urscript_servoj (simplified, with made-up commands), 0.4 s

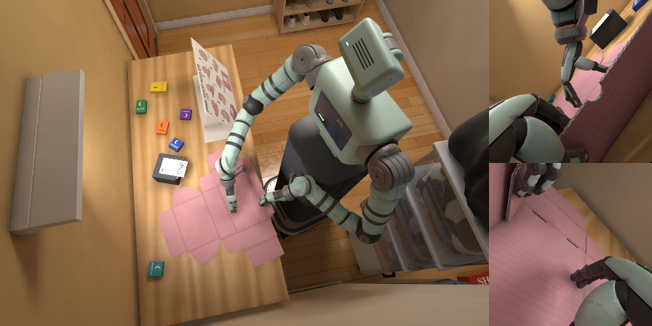R joints 39 18 -48 70 76 -59 -18, 464 0 13, 2 2 -100, 33 94 3, 81, tips 14 -9 102, 18 89 104, 3 90 105. L joints 8 30 -59 119 -6 -79 84, 342 80 50, 34 -1 -94, -92 19 -34, 12, tips 13 -28 103, 18 -52 104, 3 -54 104. Torso joints 390. Base. Camera 539 344 1300, -14 -35 -93, -90 43 -2
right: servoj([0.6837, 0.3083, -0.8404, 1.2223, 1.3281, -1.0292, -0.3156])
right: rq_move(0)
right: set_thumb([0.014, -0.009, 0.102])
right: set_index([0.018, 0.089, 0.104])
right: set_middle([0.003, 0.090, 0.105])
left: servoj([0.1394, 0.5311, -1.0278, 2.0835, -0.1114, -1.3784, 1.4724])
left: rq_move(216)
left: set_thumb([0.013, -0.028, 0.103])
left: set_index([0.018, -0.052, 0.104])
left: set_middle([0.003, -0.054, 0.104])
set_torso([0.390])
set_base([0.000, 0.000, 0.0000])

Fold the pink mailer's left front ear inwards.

right: servoj([0.6879, 0.2917, -0.8491, 1.1743, 1.3262, -1.0282, -0.3297])
right: rq_move(32)
right: set_thumb([0.015, -0.005, 0.102])
right: set_middle([0.003, 0.079, 0.108])
left: servoj([0.1462, 0.5387, -0.9554, 2.2831, 0.0872, -1.5599, 1.3644])
left: rq_move(213)
left: set_thumb([0.013, -0.029, 0.102])
left: set_index([0.017, -0.052, 0.104])
left: set_middle([0.003, -0.056, 0.104])
set_base([0.000, 0.000, -0.0001])
